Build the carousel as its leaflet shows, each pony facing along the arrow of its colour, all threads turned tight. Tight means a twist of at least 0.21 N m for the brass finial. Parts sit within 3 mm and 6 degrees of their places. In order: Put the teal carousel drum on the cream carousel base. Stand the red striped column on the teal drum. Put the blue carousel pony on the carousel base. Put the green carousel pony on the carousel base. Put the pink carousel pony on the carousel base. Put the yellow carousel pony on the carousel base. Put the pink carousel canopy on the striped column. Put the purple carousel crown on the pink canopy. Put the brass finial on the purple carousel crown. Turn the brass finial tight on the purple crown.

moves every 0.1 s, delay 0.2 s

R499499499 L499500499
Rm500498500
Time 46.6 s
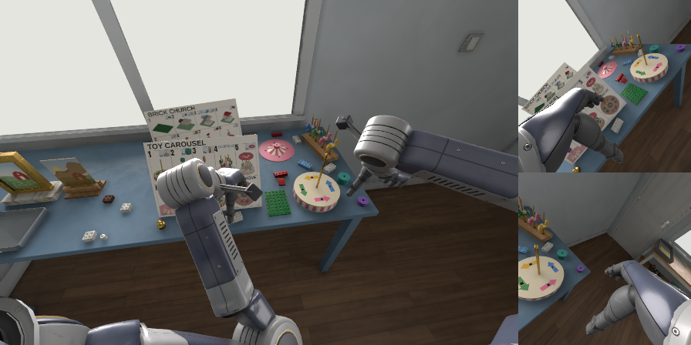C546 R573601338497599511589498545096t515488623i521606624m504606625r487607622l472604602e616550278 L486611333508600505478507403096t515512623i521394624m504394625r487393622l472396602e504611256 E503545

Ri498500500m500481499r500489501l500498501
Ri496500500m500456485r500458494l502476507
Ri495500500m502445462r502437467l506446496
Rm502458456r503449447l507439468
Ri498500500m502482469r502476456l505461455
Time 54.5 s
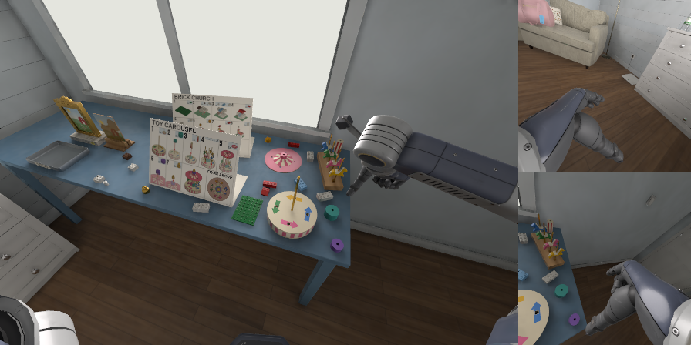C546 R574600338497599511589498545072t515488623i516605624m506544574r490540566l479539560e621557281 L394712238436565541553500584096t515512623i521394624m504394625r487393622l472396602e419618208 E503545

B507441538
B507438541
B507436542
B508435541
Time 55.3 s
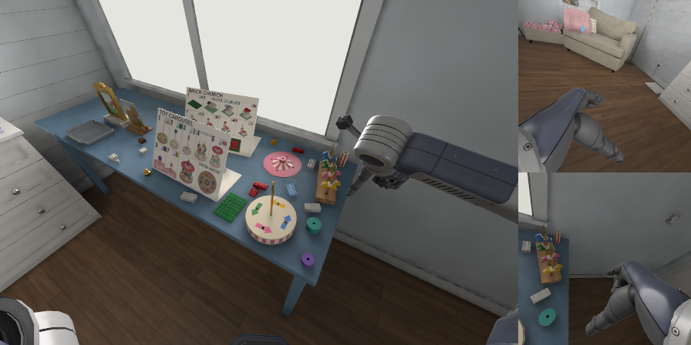C546 R573601338497599511589498545072t515488623i516605624m506544574r490540566l479539560e617557280 L392711238435564541553500585096t515512623i521394624m504394625r487393622l472396602e415618209 E503545

B505457528
B503466522
B502475516
B501486509
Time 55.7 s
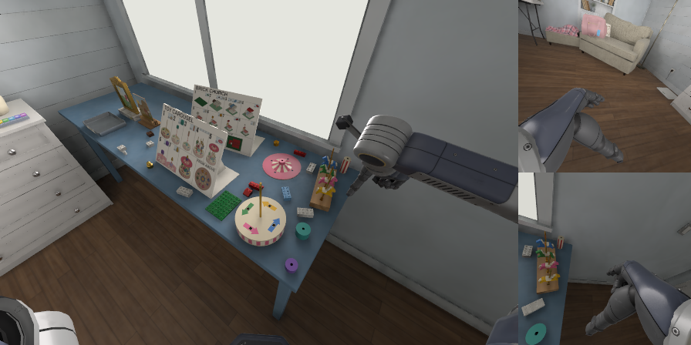C546 R573601338496599511589498545072t515488623i516605624m506544574r490540566l479539560e616557280 L392711238435564541553500585096t515512623i521394624m504394625r487393622l472396602e414618208 E503545

B501494504
B500493504
B500485510
B501474517
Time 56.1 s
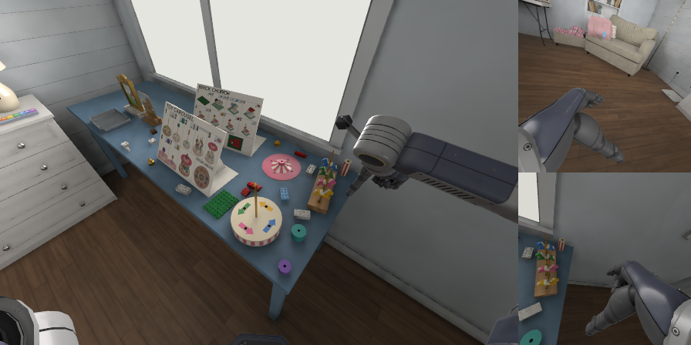C546 R573601338497599511589498545072t515488623i516605624m506544574r490540566l479539560e617557280 L392711238435564541553500585096t515512623i521394624m504394625r487393622l472396602e415618208 E503545

B502464523
B502455528
B503448532
B504443536
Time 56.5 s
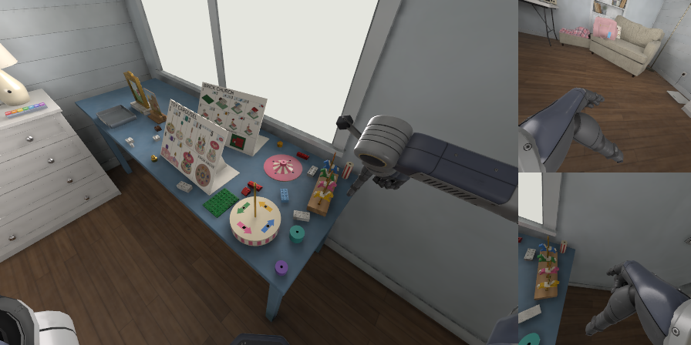C546 R574600338497599511589498545072t515488623i516605624m506544574r490540566l479539560e620557281 L393711238436565541553500585096t515512623i521394624m504394625r487393622l472396602e419618207 E503545

B504439539
B504436542
B504434543
B504434542
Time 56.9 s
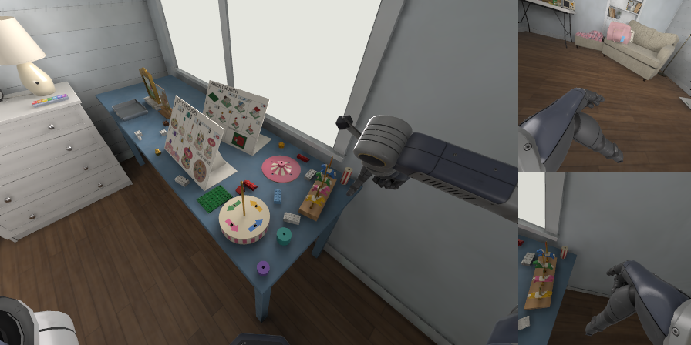C546 R573601338497599511589498545072t515488623i516605624m506544574r490540566l479539560e620557282 L393711238436565541553500585096t515512623i521394624m504394625r487393622l472396602e419618207 E503545

B504436541
B504439540
B504443537
B503449533
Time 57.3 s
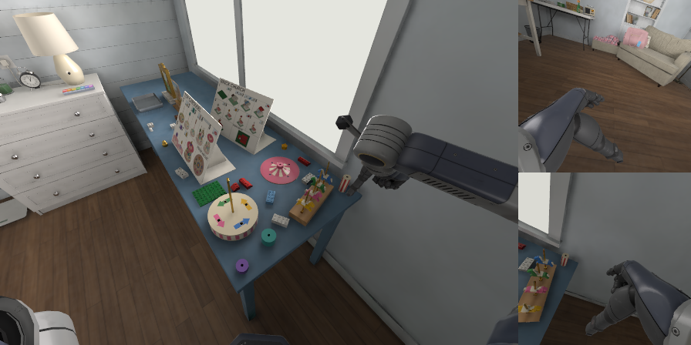C546 R573601338496599511589498545072t515488623i516605624m506544574r490540566l479539560e619557282 L392711238435564541553500585096t515512623i521394624m504394625r487393622l472396602e418618207 E503545

B503456528
B502464523
B501473517
B500483511
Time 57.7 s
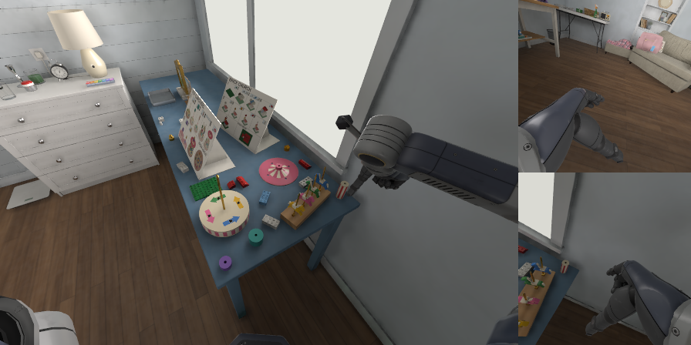C546 R573601338496599511589498545072t515488623i516605624m506544574r490540566l479539560e617557281 L392711238435564541553500585096t515512623i521394624m504394625r487393622l472396602e416618208 E503545

B500493505
hold
hold
hold
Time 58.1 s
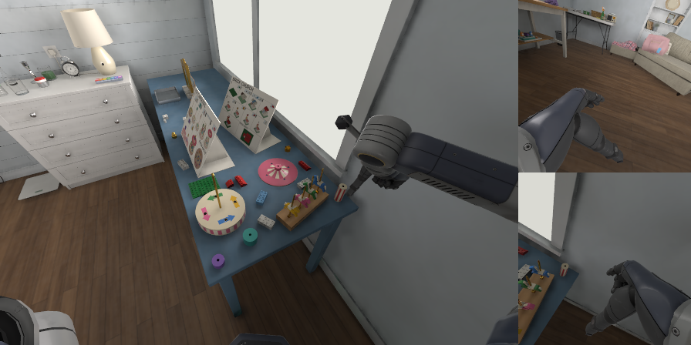C546 R573601338496599511589498545072t515488623i516605624m506544574r490540566l479539560e616557280 L392711238435564541553500585096t515512623i521394624m504394625r487393622l472396602e414618208 E503545

hold
hold
R495506497503496502500t500505501i500496501e501496496
R486514495506492503500e505496492
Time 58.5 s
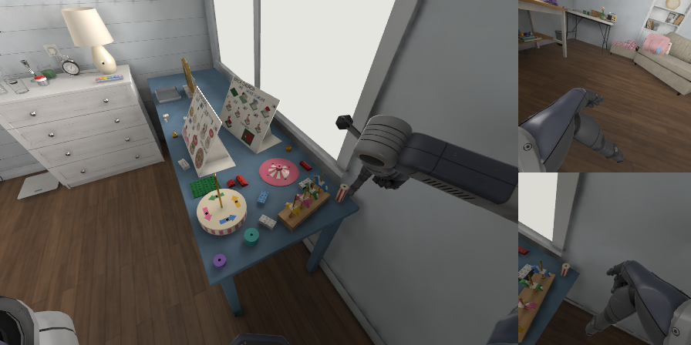C546 R573601338497599511589498545072t515488623i516605624m506544574r490540566l479539560e617557280 L393711238435565541553500585096t515512623i521394624m504394625r487393622l472396602e415618208 E503545

R480520492508490505500t500505501i500496501e507506490
R476523491509488507500t500505501i500494501e508518489
R474525489510487508500t500513502i500486502m500500498r500500498l500500498e507524488 Le499500500
R471525488510487508500t500505501i500495501m500500499r500500499l500500499e506532488
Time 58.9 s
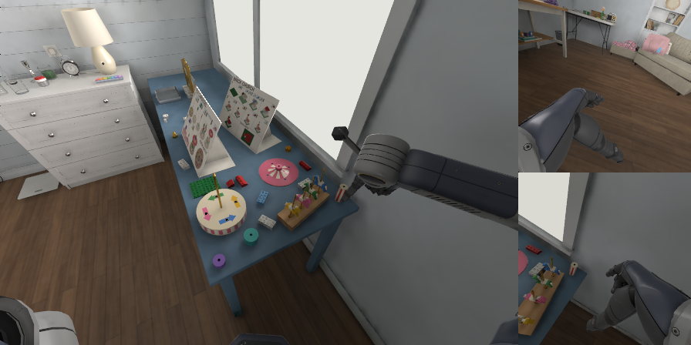C546 R567608337489598519583498556064t515493624i516601625m506544574r490540566l479539560e620560276 L393711238435565541553500585096t515512623i521394624m504394625r487393622l472396602e415618208 E503545

R469524486510487509500t500510501i500491501m500500498r500500498l500500498
R467523485510487510500t500495499i500506499m500500501r500500501l500500501
R464522483510487511500
R462521482509488511500e499529488
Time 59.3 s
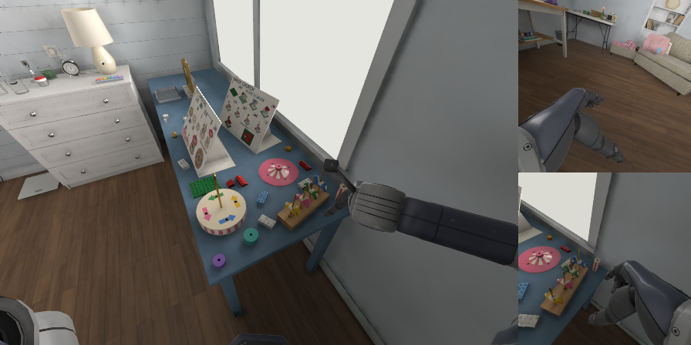C546 R555617333475592528572499569051t515501626i516592627m506544573r490540565l479539559e621570272 L393711238435565541553500585096t515512623i521394624m504394625r487393622l472396602e415618208 E503545

R464521485508488511500e498526487
R467522490508488512500e499525483
R471524496507487512500e500521481
R476525501506486511500e500517481
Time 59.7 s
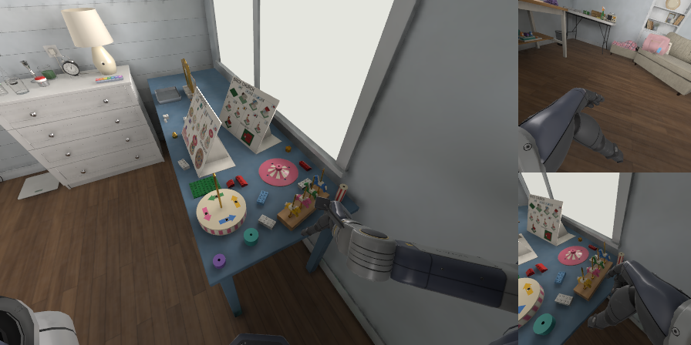C546 R538627326454582533558499581059t515497625i516597626m506544574r490540566l479539560e621583266 L393711238435565541553500585096t515512623i521394624m504394625r487393622l472396602e415618209 E503545

R481526507506486511500e500514482
R485528512505486511500
R487529516504485511500
R488530520503485510500
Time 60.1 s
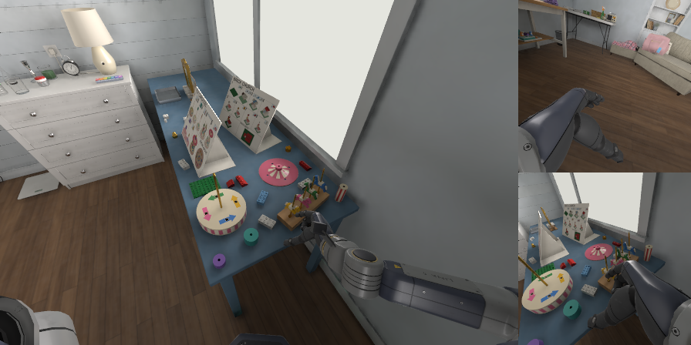C546 R526637326434570529540500591059t515497625i516597626m506544574r490540566l479539560e620591259 L393711238435565541553500585096t515512623i521394624m504394625r487393622l472396602e415618209 E503545

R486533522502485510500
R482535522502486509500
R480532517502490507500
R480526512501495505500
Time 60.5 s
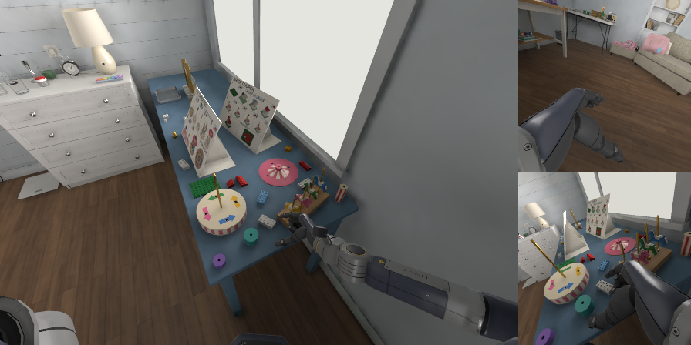C546 R518650333419557515518501598059t515497625i516597626m506544574r490540566l479539560e616600257 L393711238435565541553500585096t515512623i521394624m504394625r487393622l472396602e415618209 E503545

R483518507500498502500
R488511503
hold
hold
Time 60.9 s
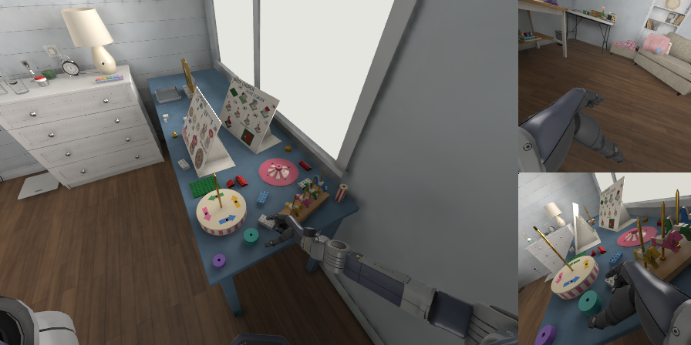C546 R509662338413550506507501600059t515497625i516597626m506544574r490540566l479539560e605613259 L393711238435565541553500585096t515512623i521394624m504394625r487393622l472396602e415618209 E503545

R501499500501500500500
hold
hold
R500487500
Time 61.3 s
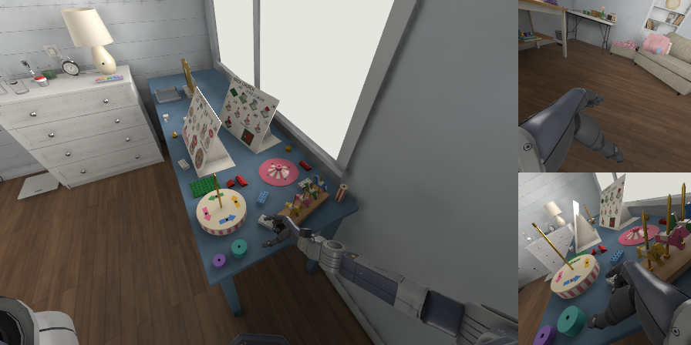C546 R508663338414550506507500600059t515497625i516597626m506544574r490540566l479539560e604614259 L393711238435565541553500585096t515512623i521394624m504394625r487393622l472396602e415618209 E503545

R500474500
R500464499
R500458499
R500455499e518460523
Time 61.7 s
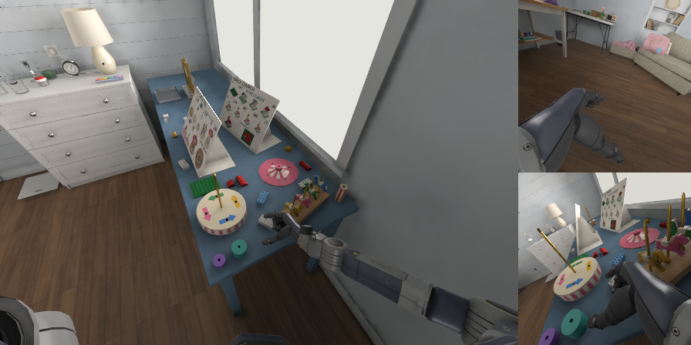C546 R508656338414550506507500600059t515497625i516597626m506544574r490540566l479539560e609607263 L393711238435565541553500585096t515512623i521394624m504394625r487393622l472396602e415618209 E503545

R500455499e515458522
R499461499
R500468499
R500477499
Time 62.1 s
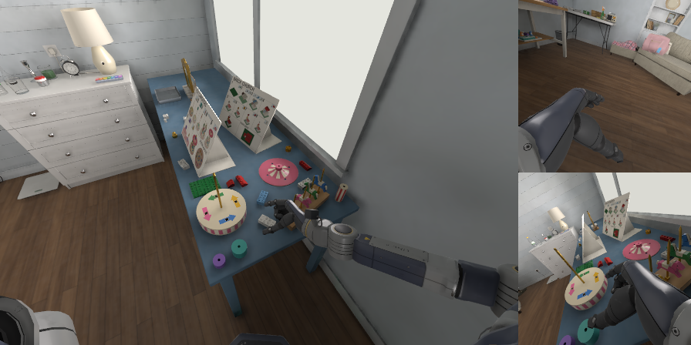C546 R508638338414550506507500600059t515497625i516597626m506544574r490540566l479539560e615593271 L393711238435564541553500585096t515512623i521394624m504394625r487393622l472396602e415618208 E503545

R500485499
R500493499
hold
hold
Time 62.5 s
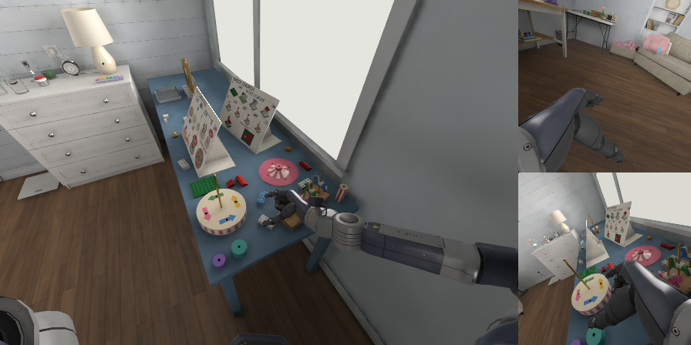C546 R508628338414550506507500600059t515497625i516597626m506544574r490540566l479539560e617584274 L393711238435565541553500585096t515512623i521394624m504394625r487393622l472396602e415618209 E503545

hold
Re500505497
Re500511493
R500499499e499514491
Re499514491
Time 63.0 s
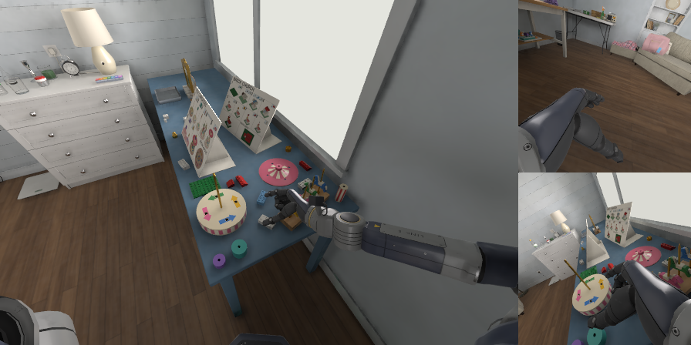C546 R508628338414550506507500600059t515497625i516597626m506544574r490540566l479539560e617584274 L393711238435565541553500585096t515512623i521394624m504394625r487393622l472396602e415618208 E503545

Re498515491
Re498516490
Re497516490
Re496516489
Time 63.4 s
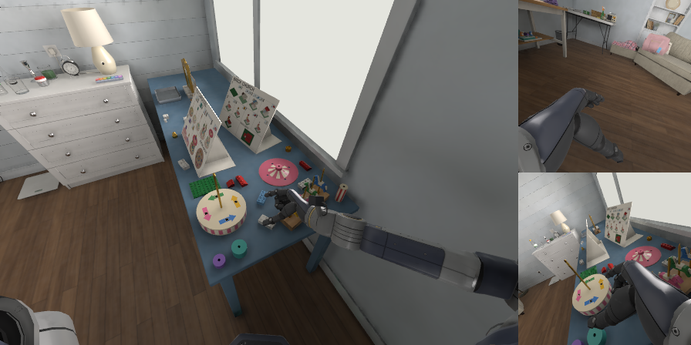C546 R508628338414550506507500600059t515497625i516597626m506544574r490540566l479539560e616592269 L393711238435565541553500585096t515512623i521394624m504394625r487393622l472396602e415618208 E503545

hold
Re499505497
hold
hold
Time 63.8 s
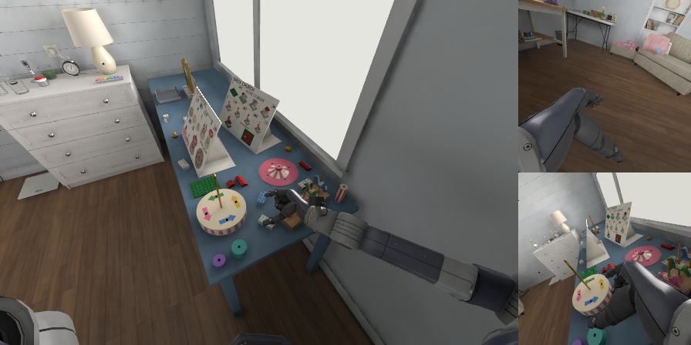C546 R508628338414550506507500600059t515497625i516597626m506544574r490540566l479539560e615596266 L393711238435565541553500585096t515512623i521394624m504394625r487393622l472396602e415618209 E503545

hold
R496512496500498500500
R493525492500496500500
R490535490500495500500
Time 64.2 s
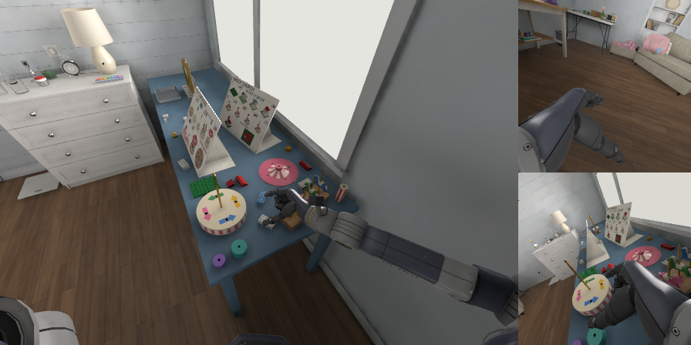C546 R508628338414550506507500600059t515497625i516597626m506544574r490540566l479539560e615597266 L393711238435565541553500585096t515512623i521394624m504394625r487393622l472396602e415618208 E503545

R488541489500494500500
R487545488500494500500
R487544488500494500500
R489539489500495500500
